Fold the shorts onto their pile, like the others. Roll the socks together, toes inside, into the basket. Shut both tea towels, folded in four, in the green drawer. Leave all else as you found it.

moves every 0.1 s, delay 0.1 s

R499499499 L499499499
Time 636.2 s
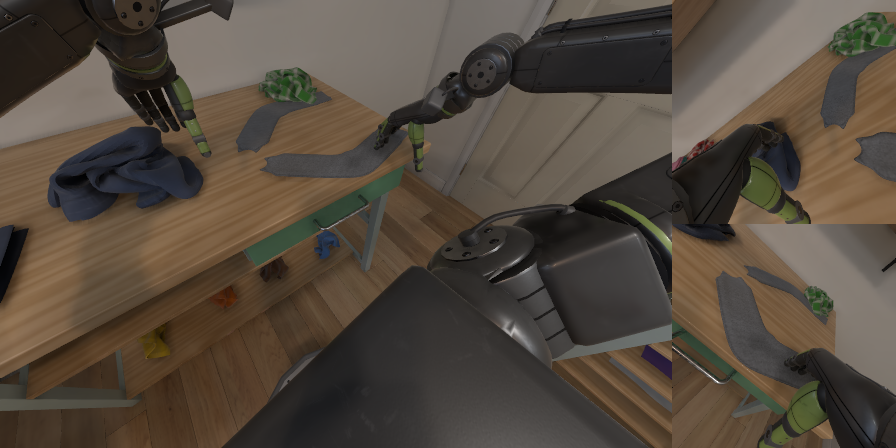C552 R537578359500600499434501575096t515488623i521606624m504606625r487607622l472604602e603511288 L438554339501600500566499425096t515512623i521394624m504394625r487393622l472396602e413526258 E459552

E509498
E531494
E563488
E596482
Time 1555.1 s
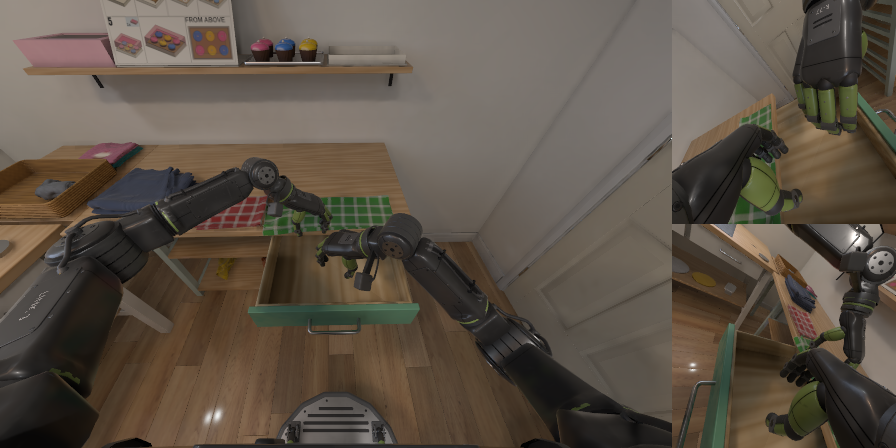C546 R500622327491599507412489547054t515512624i521581625m504582625r487582622l473584609e581613278 L484621357498600497404497473054t515488625i521419626m504419625r487418622l473416609e410573300 E500546

R496499511499486497500 L511500508501508499500
R496500510499486497500 L511501508501508499500
R496500510499486498500 L511501508501507499500
R496499510499486498500 L511501508501507500500
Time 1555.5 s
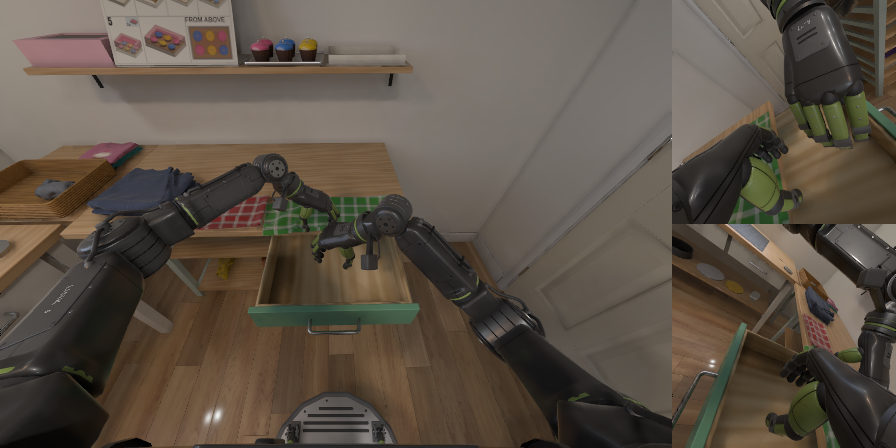C546 R498622332495600503403494524054t515512624i521581625m504582625r487582622l473584609e577607287 L490621362499600499401499485054t515488625i521419626m504419625r487418622l473416609e420574304 E500546

R495499510499486497500 L512500508501507500500
R495499510499486497500 L512500508501507499500
R496499510499487498500 L510500507501507499500
R498499506499492498500 L506500504
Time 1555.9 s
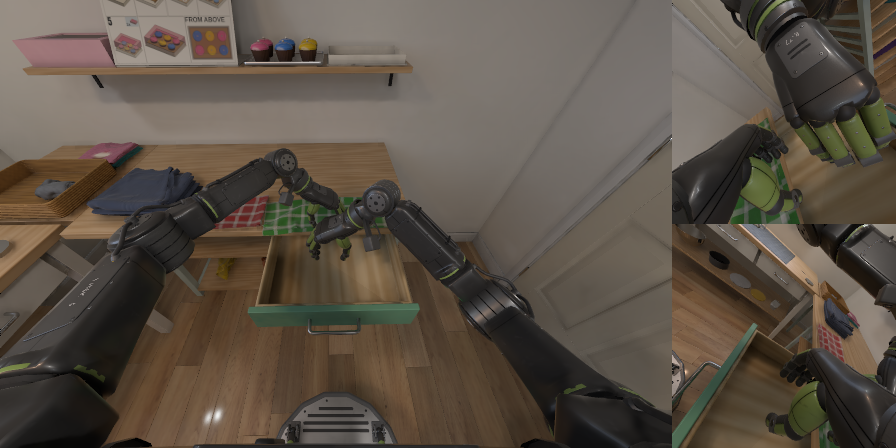C546 R496622336498600501400498506054t515512624i521581625m504582625r487582622l473584609e573603292 L494622366500600500400500495054t515488625i521419626m504419625r487418622l473416609e427573307 E500546

L502499500500501500500
hold
hold
L500499499
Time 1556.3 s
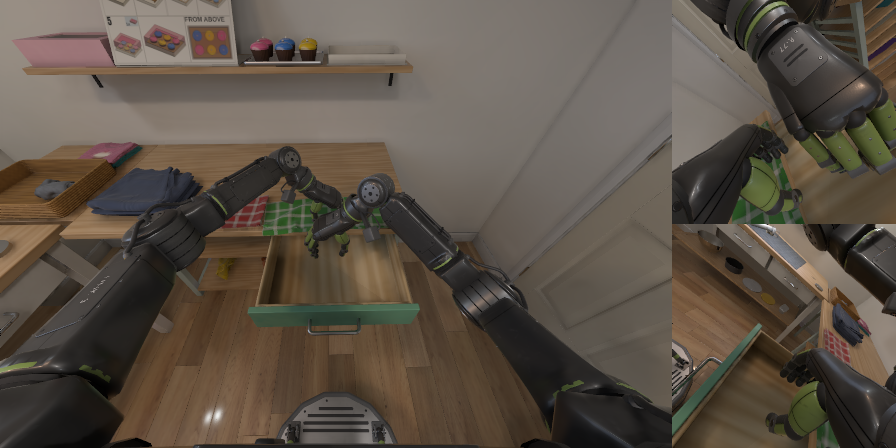C546 R496622338500600499400500499054t515512624i521581625m504582625r487582622l473584609e571600294 L496622367500600500400500498054t515488625i521419626m504419625r487418622l473416609e430573307 E500546

hold
B502500500
B509500500
B519501500
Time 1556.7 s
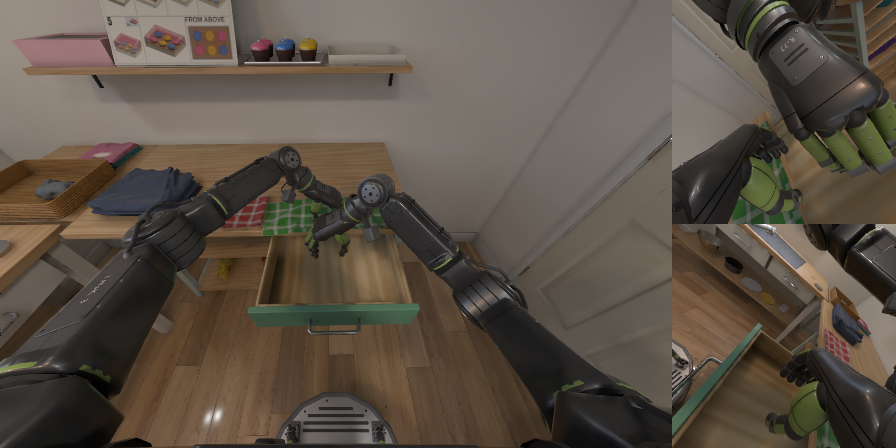C546 R496622338500600500400500499054t515512624i521581625m504582625r487582622l473584609e571601294 L496622367500600500400500498054t515488625i521419626m504419625r487418622l473416609e430573308 E500546

B530502500
B538502500
B544502500
R500499500 B548502500
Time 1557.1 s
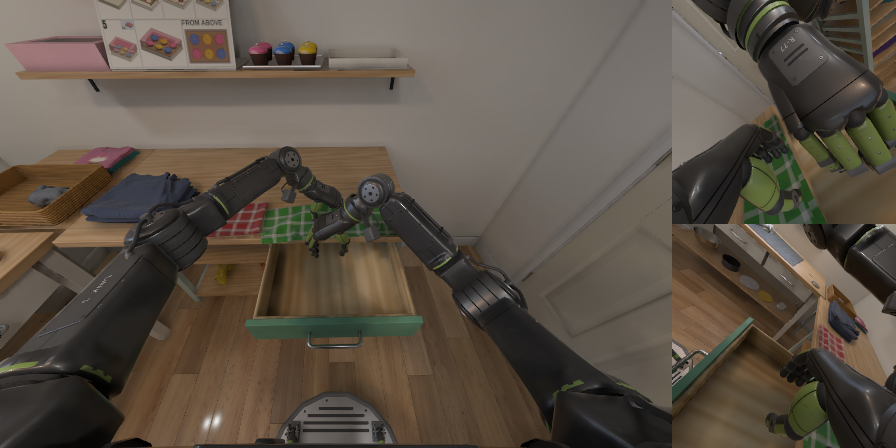C546 R496622339500600500400500499054t515512624i521581625m504582625r487582622l473584609e571600296 L496622368500600500400500498054t515488625i521419626m504419625r487418622l473416609e431573309 E500546

B549502500
B548502500
B544502500
B538501500
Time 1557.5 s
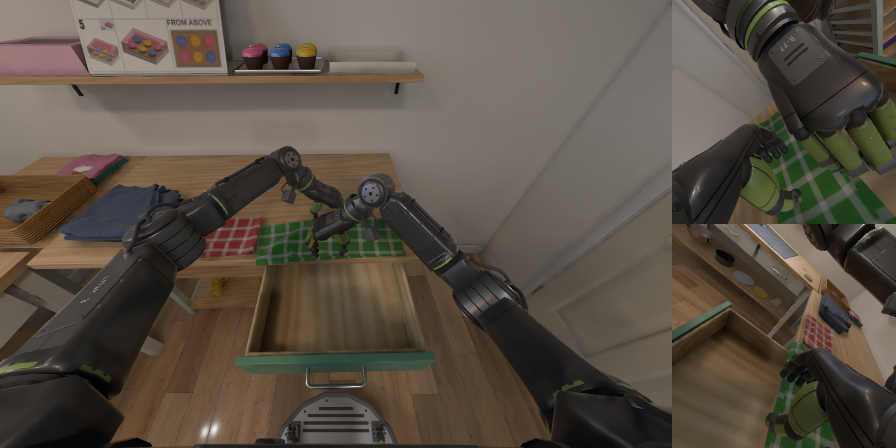C546 R496622338500600499400500499054t515512624i521581625m504582625r487582622l473584609e571600294 L496622367500600500400500498054t515488625i521419626m504419625r487418622l473416609e430573307 E500546

B531501500
B522501500
B511501500
hold
